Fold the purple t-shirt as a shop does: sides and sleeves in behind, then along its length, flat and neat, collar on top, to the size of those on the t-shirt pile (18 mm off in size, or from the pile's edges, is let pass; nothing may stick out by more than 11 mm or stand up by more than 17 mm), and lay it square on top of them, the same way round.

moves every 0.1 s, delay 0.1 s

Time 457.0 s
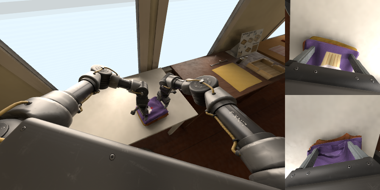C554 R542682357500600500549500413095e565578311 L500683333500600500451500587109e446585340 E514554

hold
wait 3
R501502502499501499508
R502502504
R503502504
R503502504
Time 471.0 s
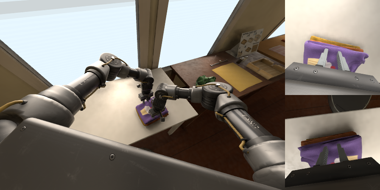C554 R525677326499600502413500451030e578582309 L507677358500600499587500549029e460571342 E514554

R500500500
hold
R499497501500500500540 L501498499500500500540
R499492503500501500540 L502493498500500500540
R498490504500501500540 L502491498500500499540
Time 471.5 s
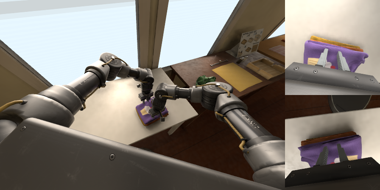C554 R525676326499600501413500451044e578582309 L507676358500600498587500549045e460570342 E514554

R499493504500500500540 L502492499500500499540
R499497503500500500540 L501497500500500500540
R500500502500500500540 L501499500499500500537
L501501499
R500501500 L500501499500500500500
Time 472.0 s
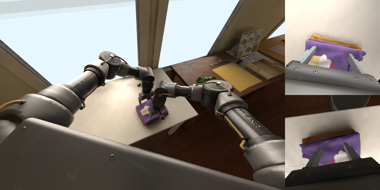C554 R525674328499600501412500452078e577580309 L508674358501600498587500549110e460569342 E514554

hold
L500500500
hold
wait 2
R500501500 L500501500
R500503500 L500503500
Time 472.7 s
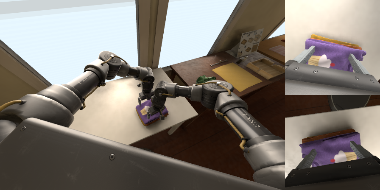C554 R525674328499600501412500452110e577580309 L508674358501600498587500549110e460569342 E514554

R501505499 L499505500
R501506499 L499506500
R502507498500499500500 L499507500
R502508497 L500507501
R502509496 L499508501
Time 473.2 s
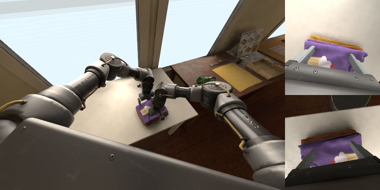C554 R525677327499600501413500451110e578582308 L508677358501600498587500549110e461571341 E514554

R502509495 L499509502
R503509495 L498510502
R503508495 L499509502
R502507496 L499507502
R501506497 L500505502
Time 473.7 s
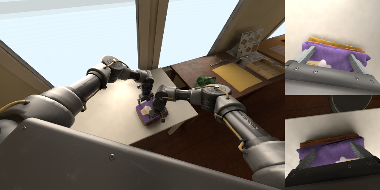C554 R526681325499600501413500451110e579585307 L507681359501600498587500549110e462575340 E514554

L499503501
hold
L499501500
hold
hold
R500502499 L500502500
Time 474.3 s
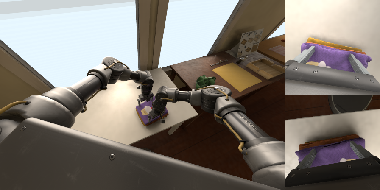C554 R526682325499600502413500451110e579586307 L507682359501600498587500549110e462575340 E514554

R500503499 L500503500
L500503500
R500503500 L500503500
hold
R500503500 L500504500
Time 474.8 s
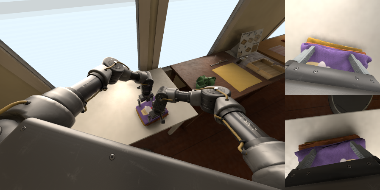C554 R526683325499600502413500451110e579586307 L507682359501600498587500549110e462576340 E514554

R500503500
R501504500
L499504501
hold
R500504500
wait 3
R501498500 L499499500
R501493500 L500494500
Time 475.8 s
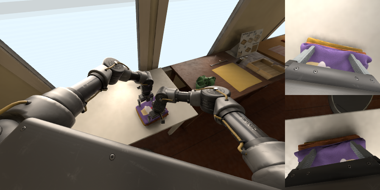C554 R526683325499600502413500451110e579586307 L507683360501600498587500549110e462576340 E514554

R501487501499500500500 L500488501
R502484502 L503484502
R507482507499501500500 L509482504
R512484511 L516484505
R516490515 L519490506
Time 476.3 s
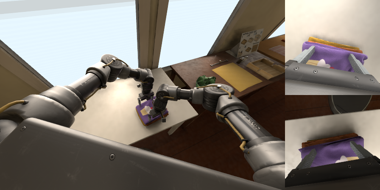C554 R528676326499600501413500451110e582582308 L509677360501600498587500549110e464571341 E514554

R515497514 L518497507
R512502512 L515502506
R508503509 L511503504
R505502505 L506502502
hold
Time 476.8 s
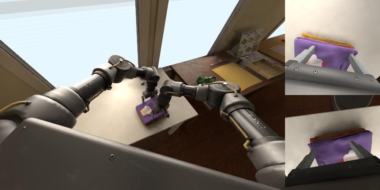C554 R533676332499600500412499452110e583581308 L516676363501600498587500549110e471572338 E514554

hold
hold
L500501501
R499501500
R499502499501500500500 L500502501
R499503499 L500503500
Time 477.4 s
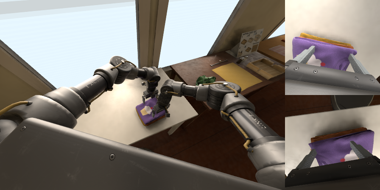C554 R534676332499600501412499452110e584581308 L516676363501600498587500549110e472573338 E514554

R500504499 L500504501
R501506499 L500505501
R501508497 L499507502
R502509496 L499509501
R502509495 L499509501
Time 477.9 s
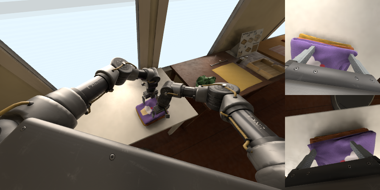C554 R534678331499600501412500452110e584583307 L516679364501600498587500549110e473575337 E514554

R503509495 L500509501
R502508496 L499508501
R502506497 L499506501
hold
R500502499500499500500
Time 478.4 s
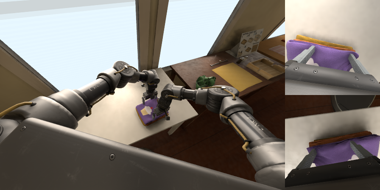C554 R535682330499600501412500452110e585585306 L516682364501600498587500549110e474577335 E514554

hold
hold
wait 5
R500501500 L500502501
R500502500 L500503500
R500503500 L500504500
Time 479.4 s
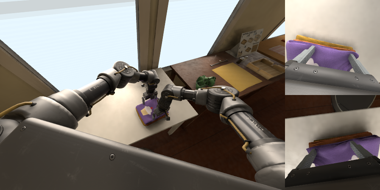C554 R535682330499600501413500451110e585585306 L516682364501600498587500549110e474578335 E514554

R500504500
hold
L500504500
R500503500
R500504500 L500504500
